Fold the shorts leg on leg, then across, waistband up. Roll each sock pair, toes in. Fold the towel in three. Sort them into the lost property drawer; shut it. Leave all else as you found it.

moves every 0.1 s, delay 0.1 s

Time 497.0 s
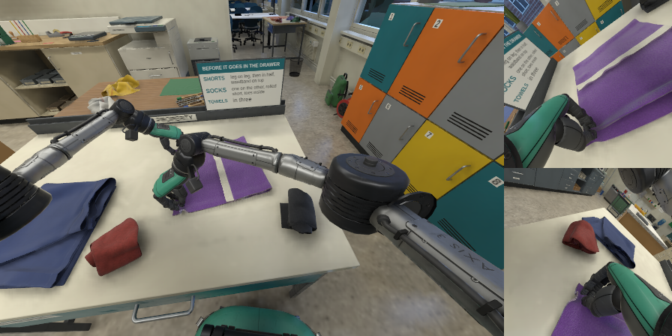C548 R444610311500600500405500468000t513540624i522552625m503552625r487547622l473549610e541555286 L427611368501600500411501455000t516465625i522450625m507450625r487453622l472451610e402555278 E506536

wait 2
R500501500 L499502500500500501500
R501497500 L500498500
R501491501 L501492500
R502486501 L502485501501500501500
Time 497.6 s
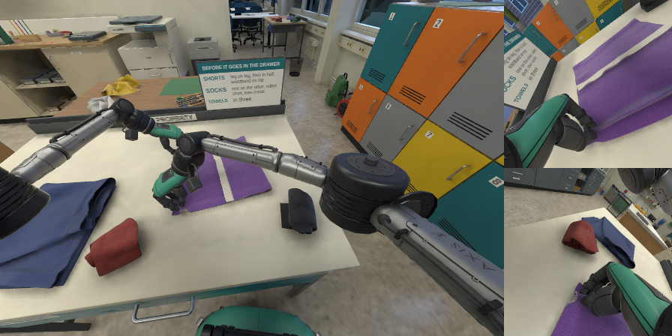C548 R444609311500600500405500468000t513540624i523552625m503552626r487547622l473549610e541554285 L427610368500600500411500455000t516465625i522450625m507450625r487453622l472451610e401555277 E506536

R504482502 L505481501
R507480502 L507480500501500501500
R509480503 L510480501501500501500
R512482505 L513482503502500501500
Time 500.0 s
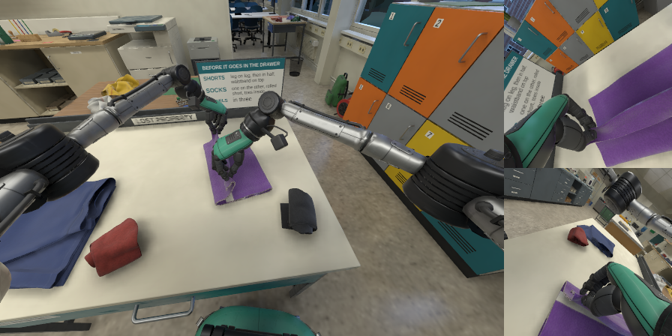C548 R482592325487599496405487472000t513540624i523552625m503552626r487547622l473549610e576552286 L466593381487599505413491452000t516465625i522451625m508450625r487453622l472451610e421547292 E506536

hold
hold
R502501501 L502500501
R504502501 L505501501
R507503502500501499500 L508502502
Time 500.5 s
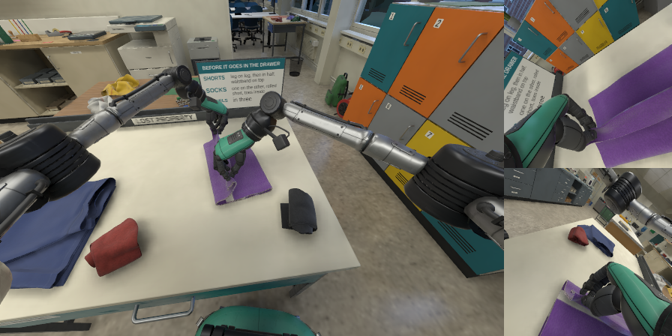C548 R483593326487599496405487472000t513540624i523552625m503552626r487547622l473549610e577552286 L466593381487599505413491451000t516465625i522451625m508450625r487453622l472451610e422547292 E506536

R509504502501501498500 L510504502501499500500
R511506503501500498500 L511505503
R512508503501500498500 L512507503501500501500
R512509503501500497500 L512507504501500500500
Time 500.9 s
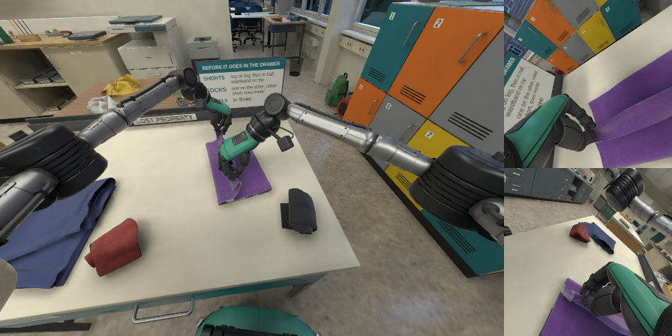C548 R487595327489599497405489472000t513540624i523552625m503552626r487547622l473549610e579553285 L470595383487599505413491451000t516465625i522451625m508450625r487453622l472451610e425548293 E506536

R511510503501500497500 L512508504501500500500
R509510503501500497500 L510509503501500499500
R509511503 L509511502
R508511502501500498500 L508511502501500499500
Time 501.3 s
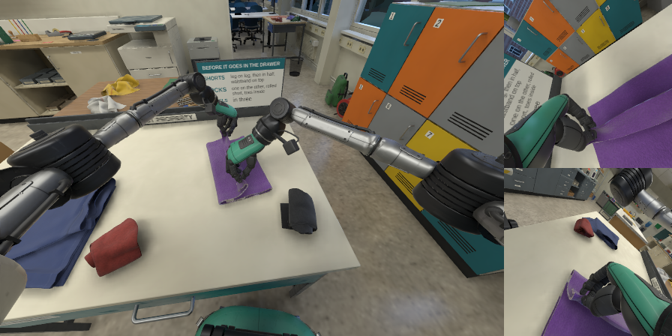C548 R491599328493600498404493472000t513540624i523552625m503552626r487547622l473549610e580553284 L475599384487599506413492451000t516465625i522451625m508450625r487453622l472451610e429549294 E506536

R507510502501500497500 L507510502
R504507501 L505507502
R503505501 L503505501
hold
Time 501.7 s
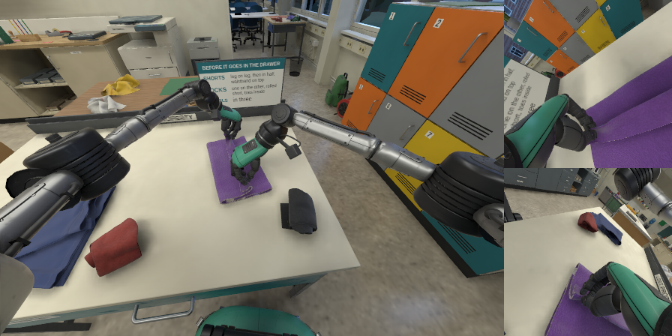C548 R494603329496600499404496472000t513540624i523552625m503552626r487547622l473549610e580554284 L477603385488599507413493451000t516465625i522451625m508450625r487453622l472451610e432551294 E506536

L500501500
hold
hold
R499500500500500499500t506535481i496483491
Rt504521489i497493496m501498497r499509501l498506501
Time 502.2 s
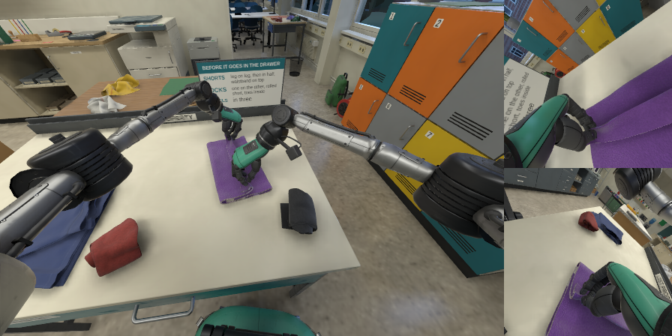C548 R494603329496600499404496472000t513540624i523552625m503552626r487547622l473549610e580554284 L477603385488599507413493451000t516465625i522451625m508450625r487453622l472451610e432551294 E506536

R499499499500500498500t502494499i498513500m500515500r499525502l497521502
R499499499501499498500t501473501i500526501m500527501r500528501l499529501
R499499499501499497500t502467502i499524500m501523500r501524499l502527498e498493503
R499499500501500497500t501476501i499519500m501515499r501512498l502515498
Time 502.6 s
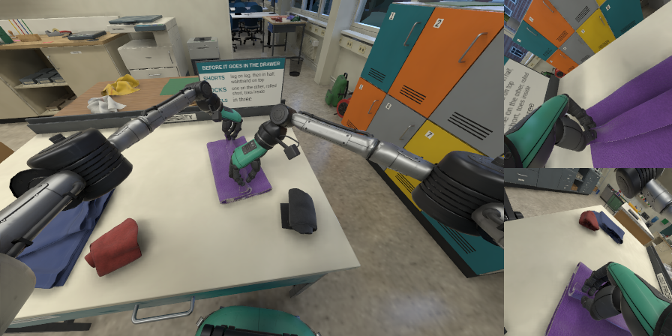C548 R494603329499600500404499471031t515526624i522571626m503573626r486573623l470574612e579553285 L477603385488599507413493451000t516465625i522451625m508450625r487453622l472451610e432551294 E506536

R498498500501500497500t500491499i499507499m500506499r501507499l501507498
R498499500501499497500t500499500i500502500
R499499499501499497500
R499499499500500497500
